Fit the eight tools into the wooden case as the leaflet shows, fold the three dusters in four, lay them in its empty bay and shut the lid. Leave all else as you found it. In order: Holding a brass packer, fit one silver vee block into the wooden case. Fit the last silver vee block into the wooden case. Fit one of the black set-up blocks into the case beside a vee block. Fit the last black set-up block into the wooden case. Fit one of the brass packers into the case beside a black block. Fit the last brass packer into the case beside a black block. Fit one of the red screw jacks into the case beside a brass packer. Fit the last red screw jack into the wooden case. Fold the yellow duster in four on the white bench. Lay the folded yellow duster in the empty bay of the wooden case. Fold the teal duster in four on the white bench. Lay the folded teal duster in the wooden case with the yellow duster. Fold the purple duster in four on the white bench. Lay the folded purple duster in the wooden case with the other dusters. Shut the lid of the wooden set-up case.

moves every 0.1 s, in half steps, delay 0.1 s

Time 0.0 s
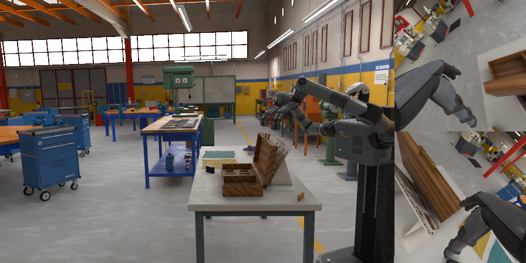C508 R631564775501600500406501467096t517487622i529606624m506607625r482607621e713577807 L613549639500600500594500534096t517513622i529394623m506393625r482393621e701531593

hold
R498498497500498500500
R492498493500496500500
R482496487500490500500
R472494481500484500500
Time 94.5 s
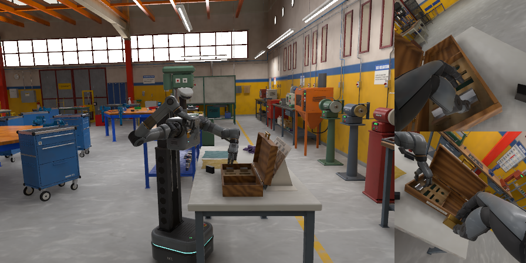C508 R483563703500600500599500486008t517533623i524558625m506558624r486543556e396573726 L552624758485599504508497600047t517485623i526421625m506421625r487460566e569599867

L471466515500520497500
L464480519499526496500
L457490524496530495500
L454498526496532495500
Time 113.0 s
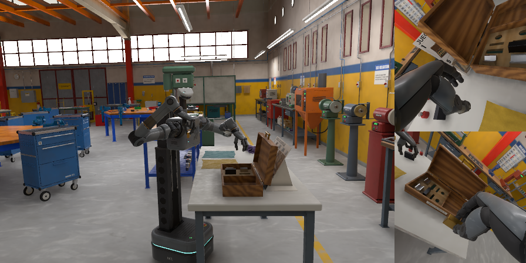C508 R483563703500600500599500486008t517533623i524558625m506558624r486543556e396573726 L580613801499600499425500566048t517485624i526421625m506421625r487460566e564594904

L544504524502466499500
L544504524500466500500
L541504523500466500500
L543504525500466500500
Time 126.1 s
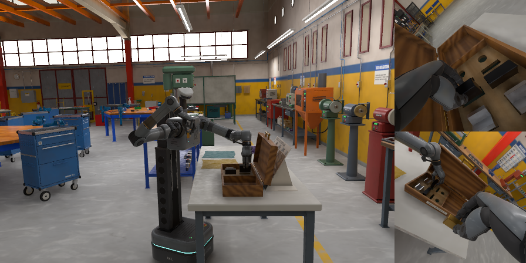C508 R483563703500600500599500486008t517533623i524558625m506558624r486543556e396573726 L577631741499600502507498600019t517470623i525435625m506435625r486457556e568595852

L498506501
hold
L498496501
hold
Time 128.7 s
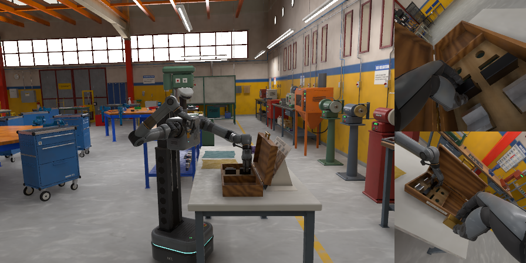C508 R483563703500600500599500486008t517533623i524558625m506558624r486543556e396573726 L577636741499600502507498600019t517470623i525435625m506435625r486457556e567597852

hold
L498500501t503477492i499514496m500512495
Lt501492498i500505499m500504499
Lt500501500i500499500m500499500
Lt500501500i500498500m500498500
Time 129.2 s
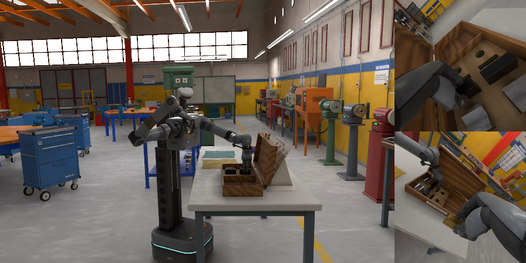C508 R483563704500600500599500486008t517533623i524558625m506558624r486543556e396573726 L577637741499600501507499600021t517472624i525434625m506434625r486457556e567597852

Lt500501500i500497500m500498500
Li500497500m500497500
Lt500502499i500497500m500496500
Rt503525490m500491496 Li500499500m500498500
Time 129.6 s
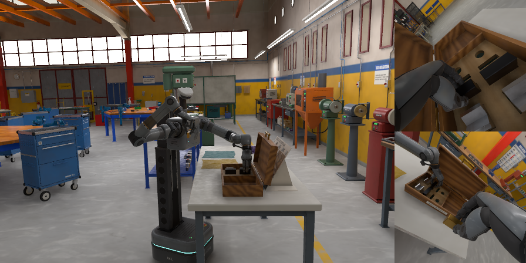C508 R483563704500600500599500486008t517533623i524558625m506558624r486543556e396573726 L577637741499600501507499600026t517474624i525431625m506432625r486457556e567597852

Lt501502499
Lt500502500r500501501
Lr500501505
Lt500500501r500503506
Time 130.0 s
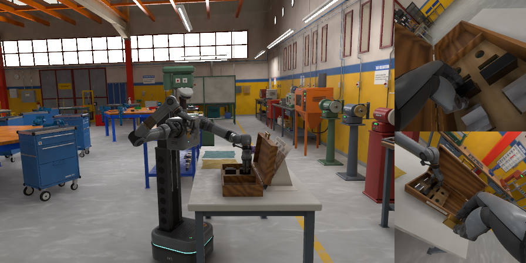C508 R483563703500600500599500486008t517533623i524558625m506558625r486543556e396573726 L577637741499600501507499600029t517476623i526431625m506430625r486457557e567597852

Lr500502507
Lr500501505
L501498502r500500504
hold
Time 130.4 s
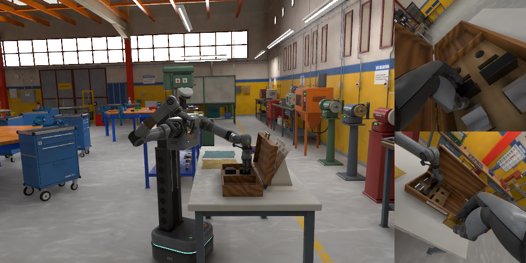C508 R483563703500600500599500486008t517533623i524558625m506558625r486543556e396573726 L577637741499600502507499600029t517476624i526431625m506430625r487460566e567597852

hold
hold
L501500502
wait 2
L500500500
hold
L500498500
L500494500
L500490500
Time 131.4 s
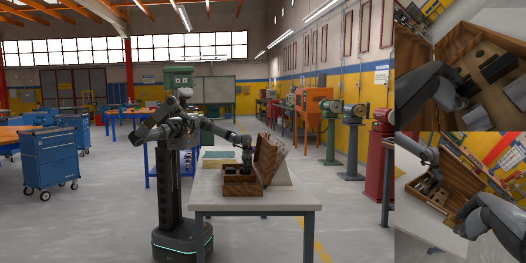C508 R483563703500600500599500486008t517533623i524558625m506558625r486543556e396573726 L578636741499600502507499600029t517476624i526431625m506430625r487460566e567597852

L498484501
L500476503
R500500500 L501468502
R501502502 L501458502
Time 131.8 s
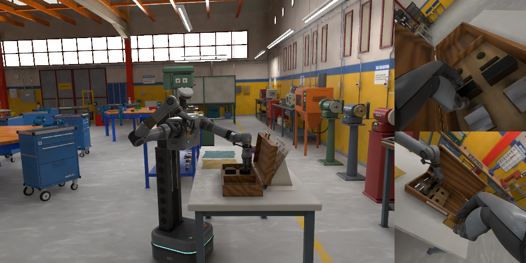C508 R483563703500600500599500486008t517533623i524558625m506558625r486543556e396573726 L578633741499600502507499600029t517476624i526431625m506430625r487460566e568596852

R501506502500498500500 L501448504
R501506502e503510498 L499456506
Re516524488 L499478506
Re523532481
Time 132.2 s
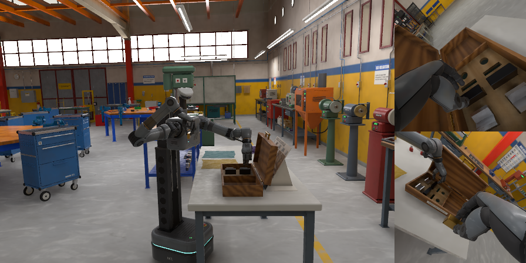C508 R483564703500600500599500487008t517533623i524558625m506558625r486543556e396575726 L578624742499600502507499600029t517476624i526431625m506430625r487460566e569592852

Re529532479
Re532532479
R498496501e535532480
Re532532482
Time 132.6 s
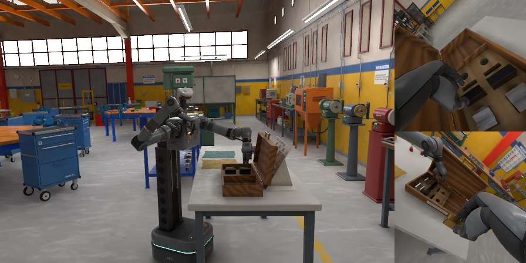C508 R484564704500600500599500487008t517533623i524558625m506558625r486543556e402582722 L578623742499600502507499600029t517476624i526431625m506430625r487460566e569592853

R504502502500496500500 L500486510t500503500i500496500m500497500
R512510503500492500500t505525490m500490495 L504468525
R521516507498486501500 L509460547t500503500
R526520510498482501500 L510468564e516490556
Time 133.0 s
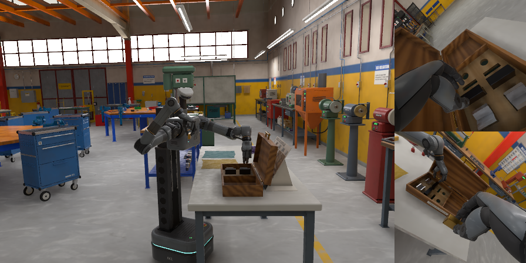C508 R485566704500600500600500491008t517533623i524558625m506558625r486543556e406586720 L578619745499600501507499600034t517478624i526427625m506428625r487460566e571591857

R532520511500478500500 L511480578
R536522510500474500500 L513488587
R539522510500472500500 L513492590
R539522510500472500500 L513494590503500500500
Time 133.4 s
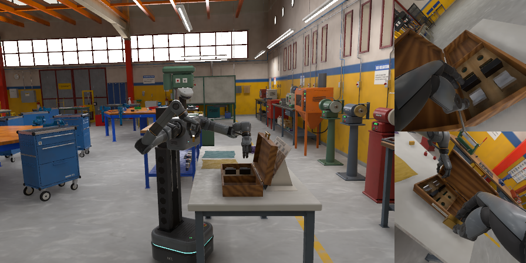C508 R491571705500600500600500506008t517533623i524558625m506558625r486543556e408585719 L580615760500600501507499600036t517479624i526427625m506427625r487460566e573591869

R539522510500474500500 L514494591
R539522510502474499500 L514494591
R539522510500472497500 L515494593
R537522509499472498500 L514494591
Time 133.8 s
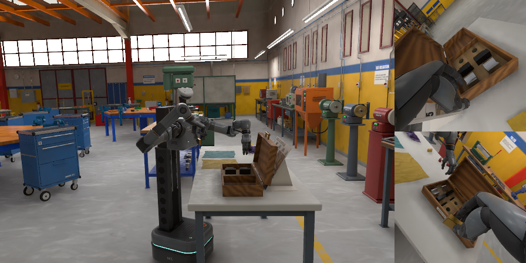C508 R500576707499600500596500526008t517533623i524558625m506558625r486543556e411583716 L583614779500600502507498600036t517479624i526427625m506427625r487460566e571591887

R539522510500472500500 L515496590
R537522511500474500500 L520496589
R538524513500474500500 L527498586501498502500
R538526516500472500500 L533500583
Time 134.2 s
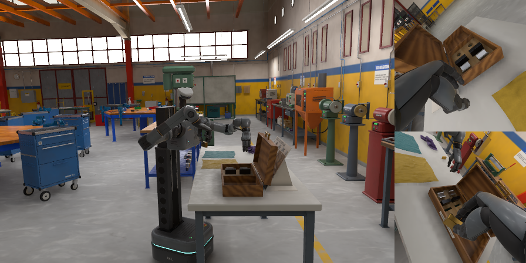C508 R508581709500600500589500546008t517533623i524558625m506558625r486543556e415578713 L587613799500600502507498600036t517479624i526427625m506427625r487460566e566589904

R539528517500472500500e529482485 L541504580500496500500
R539528520499474498500e527484486 L548506577500494500500
R539530520500474497500e526474487 L554506574503494500500e477480539
R537532521502474499500e530474486 L554506574503496500500e479480532
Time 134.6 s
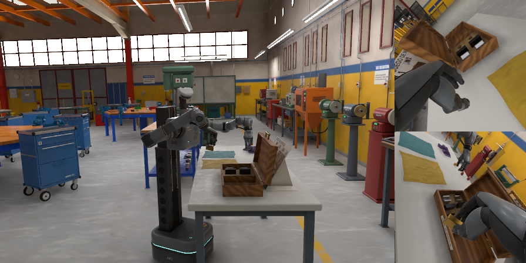C508 R517588713500600500578501563008t517533623i524558625m506558625r486543556e420573710 L595614816500600501504499600036t517479624i526427625m506427625r487460566e560586917

R537530521500474500500 L555506572502496499500e480482529
R537530521500474500500 L555510572500494500500
R537530521500474500500 L556508573500494500500
R539532520499474498500 L554508574503494500500
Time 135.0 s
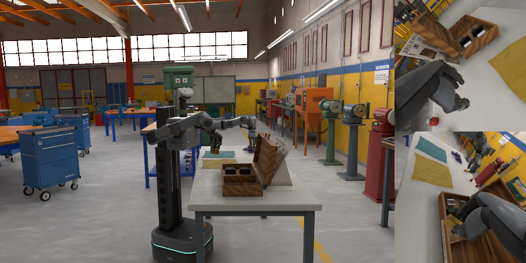C508 R525595718499600500563500577008t517533623i524558625m506558625r486543556e428569707 L607615832500600502500498600036t517479624i526427625m506427625r487460566e555582923

R539532520500472497500 L554506574502494499500
R537530521502472499500 L555508572502494499500
R539530523500474500500 L555508572500494500500
R540530522499474498500t503525490 L556508573500494500500
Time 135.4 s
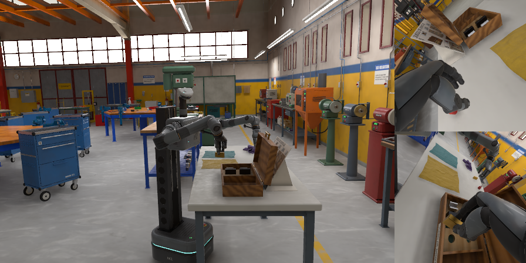C508 R534602722500600501546500589008t517533623i524558625m506558625r486543556e441577705 L619617847500600502496498600036t517479624i526427625m506427625r487460566e553581926

R539530523500474500500e558516499 L554508574502494499500
R537530521500472500500e555514502 L553506573502494499500
R537530521499474498500e558518505 L552508571
R537532521499474498500e556524509 L552510569503496500500
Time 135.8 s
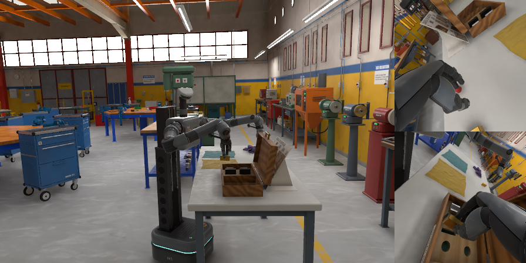C508 R542610727500600500527500596008t517533623i524558625m506558625r486543556e454582705 L631618863500600502491498600036t517479624i526427625m506427625r487460566e553581925

R532532518500478500500e549520510 L546514561503494500500
R527534514500482500500e539516510 L537516550
R519536511500486500500 L526524536502498499500
R511538507500492500500 L517528525502498499500
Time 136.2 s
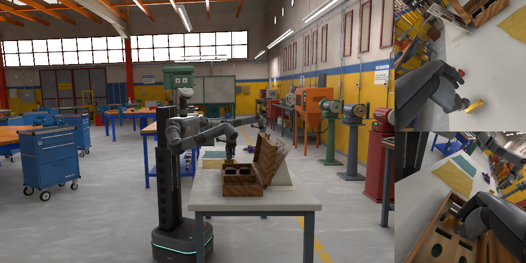C508 R549617731500600500511500599008t517533623i524558625m506558625r486543556e465587707 L641622876499600503488497599036t517479624i526427625m506427625r487460566e557582922

R505534503500496500500 L510532513
R501528502 L504530505
R500520500 L500522503
R498514501 L498514501
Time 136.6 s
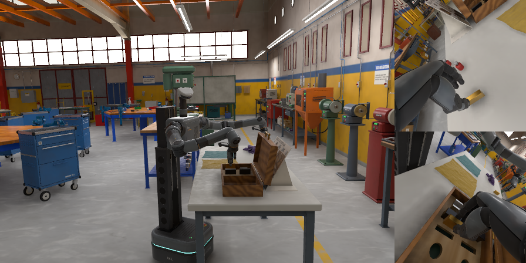C508 R551625732499600500506500600008t517533623i524558625m506558625r486543556e467590708 L644628880500600503487497599036t517479624i526427625m506427625r487460566e558584920

R500506500499500498500 L499508498
hold
hold
R498498501
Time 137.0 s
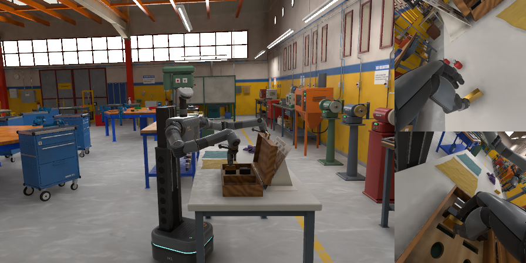C508 R551627732500600500506500600008t517533623i524558625m506558625r486543556e467591708 L643630880500600504487496599036t517479624i526427625m506427625r487460566e558585919

L498498501
hold
R500500500
R500504500
R499512498502500499500
R499516498503498500500
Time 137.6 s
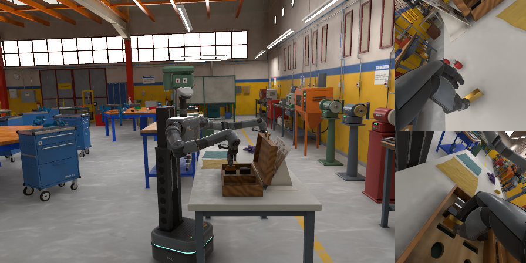C508 R551628732500600500506500600008t517533623i524558625m506558625r486543556e466591708 L643630880500600504487496599036t517479624i526427625m506427625r487460566e558585920

R500520500503498500500
R502520499
R502520499
R499518498
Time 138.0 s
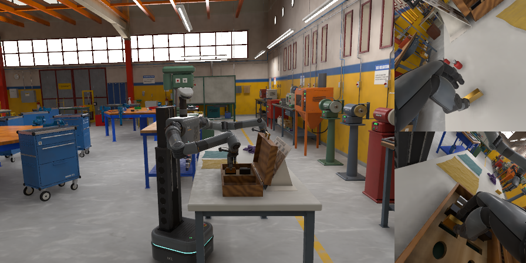C508 R551632732500600501505499600008t517533623i524558625m506558625r486543556e466593709 L643630880500600504487496599036t517479624i526427625m506427625r487460566e558585920

R497514500
R500510500
R500506500
R500504500
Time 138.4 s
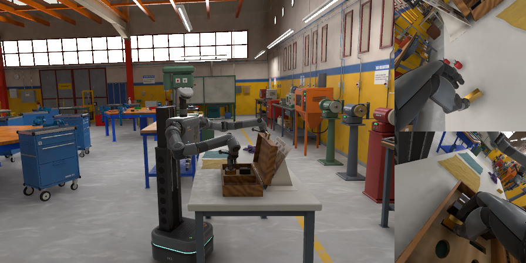C508 R551636731500600501505499600008t517533623i524558625m506558625r486543556e466594710 L643630880500600504487496599036t517479624i526427625m506427625r487460566e558585920

hold
hold
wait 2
R500498503
R500500503
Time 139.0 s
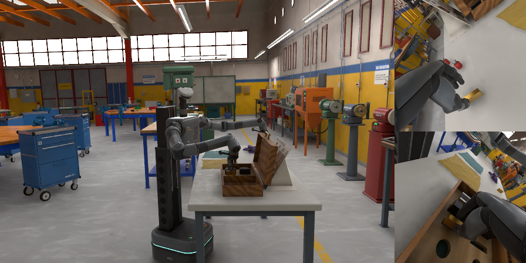C508 R551637731500600501505499600008t517533623i524558625m506558625r486543556e466595710 L643630880500600504487496599036t517479624i526427625m506427625r487460566e558585920

R498502501
R500504500
R500504500
R498504501
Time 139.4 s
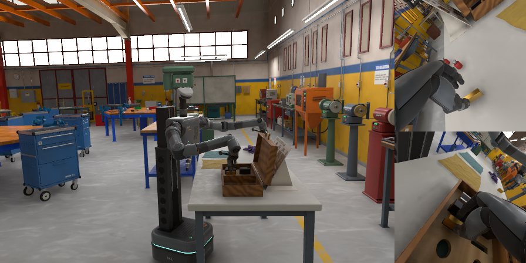C508 R551638731500600501505499600008t517533623i524558625m506558625r486543556e466595710 L643630880500600504487496599036t517479624i526427625m506427625r487460566e558585920

R500504503
R500504503
R500504503
hold
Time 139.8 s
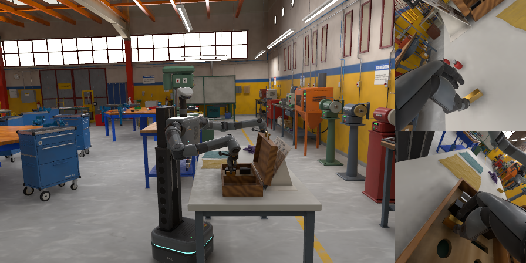C508 R551638731500600502506498600008t517533623i524558625m506557625r486543556e466595710 L643630880500600504487496599036t517479624i526427625m506427625r487460566e558585920

hold
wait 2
R500498503
R500496503
R502494503
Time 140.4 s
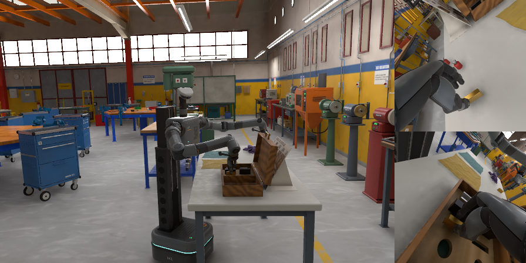C508 R551638731500600502506498600008t517533623i524558625m506557625r486543556e466595710 L643630880500600504487496599036t517479624i526427625m506427625r487460566e558585920

R501494504
hold
R500498503
R500500503
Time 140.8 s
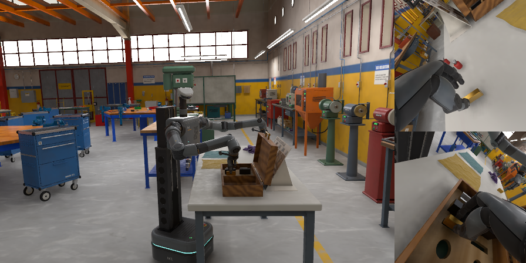C508 R551638732500600501505499600008t517533623i524558625m506557625r486543556e466595710 L643630880500600504487496599036t517479624i526427625m506427625r487460566e558585920

R500504503
R500506503
R500506503
R500506503500498500500
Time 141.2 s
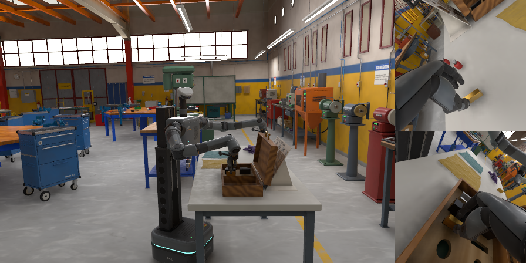C508 R551638731500600502506498600008t517533623i524558625m506557624r486543556e466595710 L643630880500600504487496599036t517479624i526427625m506427625r487460566e558585920

hold
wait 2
R501502504
R501500504
R500498503500500500500
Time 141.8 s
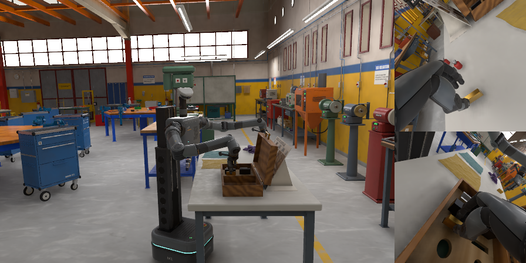C508 R551638731501600502505498600008t517533623i524558625m506557624r486543556e466595710 L643630880500600504487496599036t517479624i526427625m506427625r487460566e558585920

R498496501503500500500
R499496498506500501500
R500496497507500499500
R499496496510500500500
